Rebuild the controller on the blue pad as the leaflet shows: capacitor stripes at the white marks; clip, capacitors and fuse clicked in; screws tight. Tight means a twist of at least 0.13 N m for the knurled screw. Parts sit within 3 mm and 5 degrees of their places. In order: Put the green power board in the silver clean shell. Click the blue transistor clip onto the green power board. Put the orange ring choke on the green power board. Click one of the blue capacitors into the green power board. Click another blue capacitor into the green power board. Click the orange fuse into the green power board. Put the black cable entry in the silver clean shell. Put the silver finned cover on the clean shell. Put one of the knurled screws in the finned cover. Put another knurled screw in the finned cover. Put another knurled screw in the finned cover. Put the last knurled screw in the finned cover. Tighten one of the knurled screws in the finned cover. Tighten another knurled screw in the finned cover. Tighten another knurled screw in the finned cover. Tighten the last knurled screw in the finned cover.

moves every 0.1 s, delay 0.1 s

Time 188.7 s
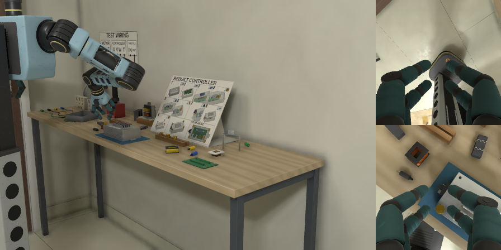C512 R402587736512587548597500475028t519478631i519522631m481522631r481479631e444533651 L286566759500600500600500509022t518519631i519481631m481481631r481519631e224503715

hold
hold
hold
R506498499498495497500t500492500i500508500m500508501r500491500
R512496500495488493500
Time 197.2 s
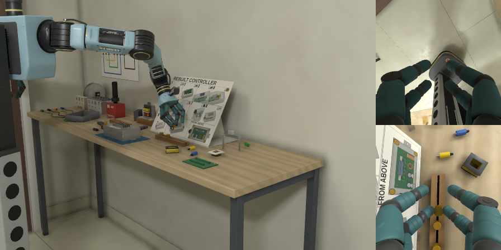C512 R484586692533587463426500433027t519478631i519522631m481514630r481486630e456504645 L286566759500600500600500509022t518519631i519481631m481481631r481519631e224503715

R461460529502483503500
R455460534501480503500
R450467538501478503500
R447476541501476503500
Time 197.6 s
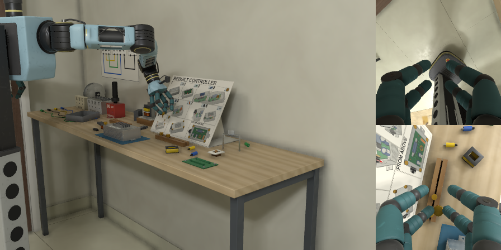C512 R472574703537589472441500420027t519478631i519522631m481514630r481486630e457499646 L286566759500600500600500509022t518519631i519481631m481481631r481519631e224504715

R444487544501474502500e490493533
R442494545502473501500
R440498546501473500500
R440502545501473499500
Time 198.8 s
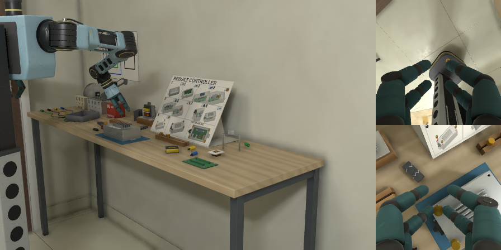C512 R421584745549587507516499401028t519478631i519522631m481514630r481486630e435504682 L286566759500600500600500509022t518519631i519481631m481481631r481519631e224503715

R498509501
R500504499
hold
hold
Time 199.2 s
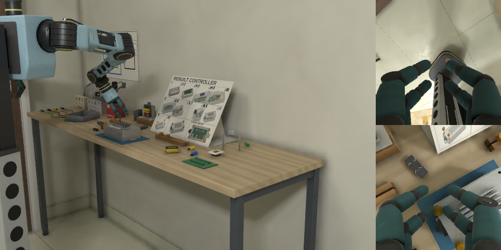C512 R420587746550586509519500402028t519478631i519522631m481514630r481486630e433507684 L286566759500600500600500509022t518519631i519481631m481481631r481519631e224503715

hold
hold
hold
R501500498
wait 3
R501500498
hold
R501501497501500501500
R500502497
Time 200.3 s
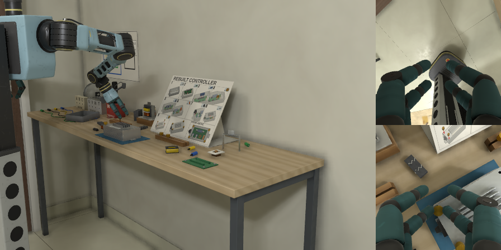C512 R420588746550586509519500402028t519478631i519522631m481514630r481486630e433507684 L286566759500600500600500509022t518519631i519481631m481481631r481519631e224503715

R500504497
R500505498
R500506499
R500506499
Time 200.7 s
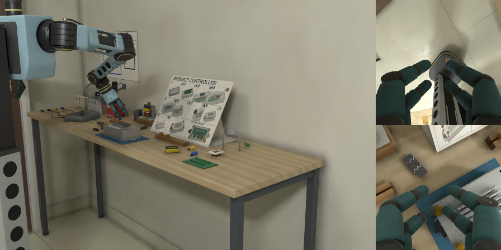C512 R420589745549587510519501402028t519478631i519522631m481514630r481486630e433507683 L286566759500600500600500509022t518519631i519481631m481481631r481519631e224503715

R501506499
R501507499
hold
hold
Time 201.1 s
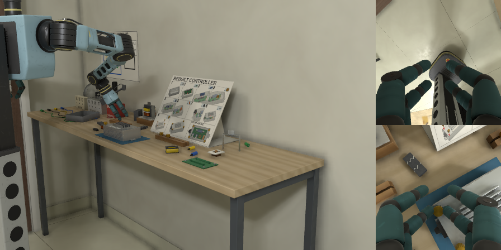C512 R420590745549587510519501402028t519478631i519522631m481514629r481486630e433508684 L286566759500600500600500509022t518519631i519481631m481481631r481519631e224503715

hold
hold
hold
hold
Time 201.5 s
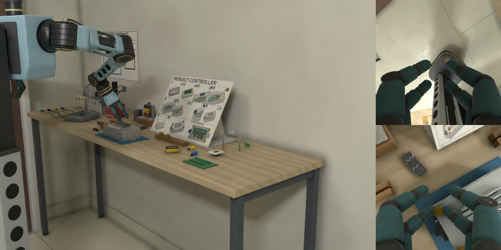C512 R420591746549587510519501402028t519478631i519522631m481514630r481486630e432509684 L286566759500600500600500509022t518519631i519481631m481481631r481519631e224503715

R500500498500508500500
R501500497500518500500
R500500496500533500500
R500499495500545499500
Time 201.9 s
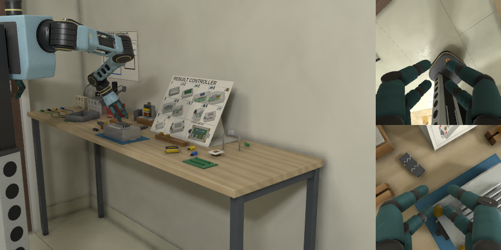C512 R420591745549587506511501401028t519478631i519522631m481514630r481485630e431509684 L286566759500600500600500509022t518519631i519481631m481481631r481519631e224503715

R499499494500553499500
R499499495500555500500
R499500495500547500500
R499500496500535500500
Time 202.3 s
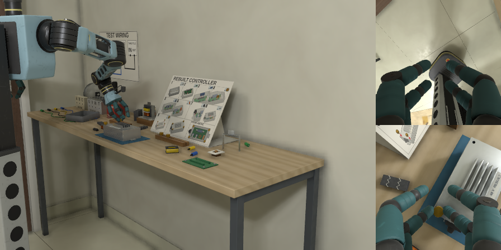C512 R420591744547587483464501407028t519478631i519522631m481514630r481486630e422515689 L286566759500600500600500509022t518519631i519481631m481481631r481519631e224503715

R499500497500521500500
hold
R500499498
hold
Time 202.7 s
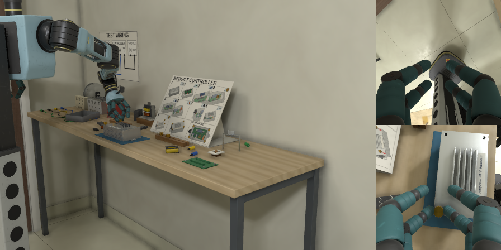C512 R419591742536587465431500428028t519478631i519522631m481514630r481486630e416517691 L286566759500600500600500509022t518519631i519481631m481481631r481519631e224503715

hold
Rm500502499r500497499
Rm500509499r500491499
Rm500508498r500492498
Rm500509499r500490499
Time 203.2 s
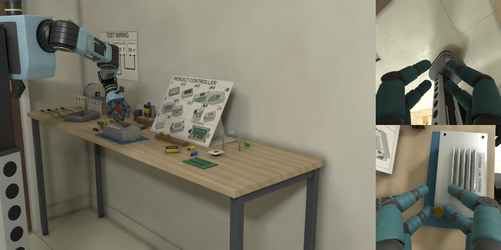C512 R419591742536587465430500428028t519478631i519522631m481515630r481485630e416517691 L286566759500600500600500509022t518519631i519481631m481481631r481519631e224503715

Rm500503501r500497501
Rm500500502r500500502
Rm500498502r500503502
hold
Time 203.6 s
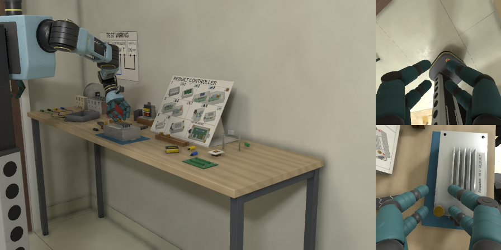C512 R419591742536587465430500428028t519478631i519522631m481523630r481476629e416517691 L286566759500600500600500509022t518519631i519481631m481481631r481519631e224503715

hold
hold
R500498498
R500495498
R501490498
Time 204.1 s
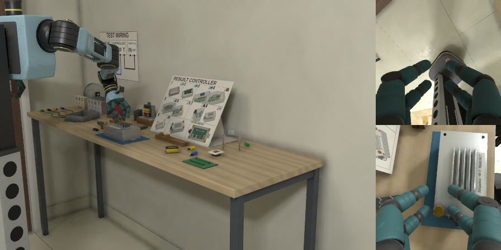C512 R419591742536587465430500428028t519478631i519522631m481522631r481479631e416517691 L286566759500600500600500509022t518519631i519481631m481481631r481519631e224503715

R501485499
R501483499
R500485498
R500490498
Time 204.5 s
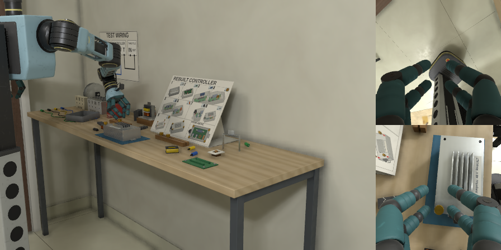C512 R419587742536587466431500428028t519478631i519522631m481522631r481479631e418515691 L286566759500600500600500509022t518519631i519481631m481481631r481519631e224503715

hold
hold
hold
hold
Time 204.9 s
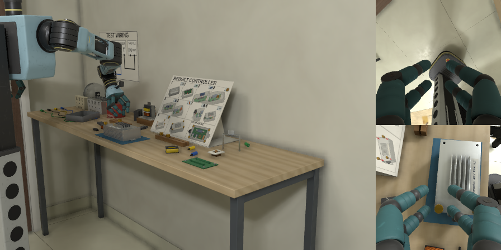C512 R419585742536587465430500428028t519478631i519522631m481522631r481479631e419514691 L286566759500600500600500509022t518519631i519481631m481481631r481519631e224503715

R503496490500501500500t500492500i500508500m500508500r500491500e510495497
R507494480e523492490
R519492466500502500500i500507500
R532492455r500496500
R547493449500503500500
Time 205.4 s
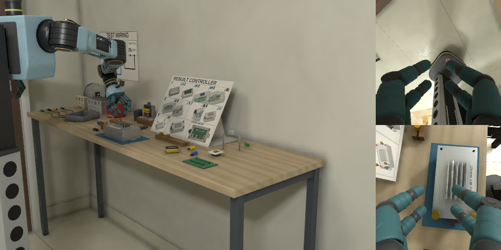C512 R421583738536587465430501429042t519471631i519528631m481528631r481471631e426512687 L286566759500600500600500509022t518519631i519481631m481481631r481519631e224503715

R558496448499503501500
R565498449499504501500
R568499450499504501500e539488449
R569499450499504500500
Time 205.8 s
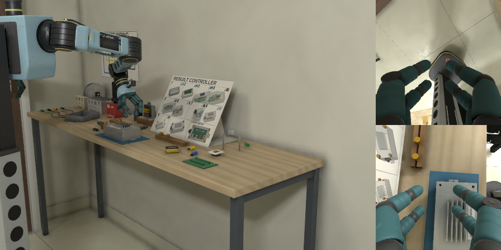C512 R439582721535587465428501431043t519470631i519530631m481530631r481470631e443509672 L286566759500600500600500509022t518519631i519481631m481481631r481519631e224503715

R569500451
R568500457499503500500
R565501465499503500500
R556505478
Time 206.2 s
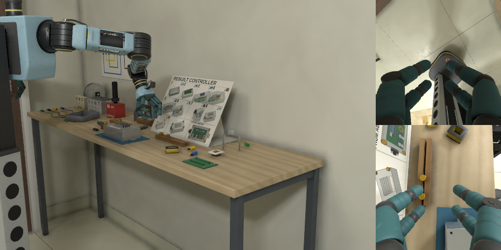C512 R461582705533587463425500434044t519470631i519530631m481530631r481470631e453506655 L286566759500600500600500509022t518519631i519481631m481481631r481519631e224503715

R543509490500502499500
R526511497
R512510500
R503507500
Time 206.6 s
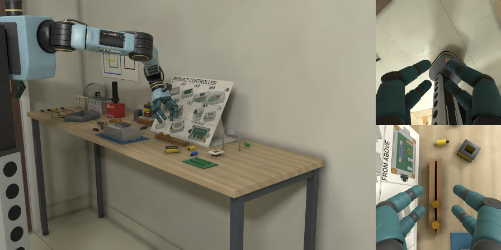C512 R477584700531587462423499436044t519470631i519530631m481530631r481470631e455506651 L286566759500600500600500509022t518519631i519481631m481481631r481519631e224503715

hold
hold
hold
hold
